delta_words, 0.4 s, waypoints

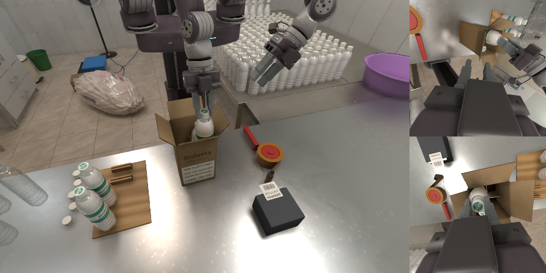R -4 368 468, 7 97 -25, -96 0 -28, 29. L 162 306 552, -61 77 -18, -74 -63 -21, 30. Base. Camera 690, -1 71 71, 100 1 0

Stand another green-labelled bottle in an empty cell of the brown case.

R down 78 away 1 cw 1 close 10 L right 0 tipright 1 B500500500
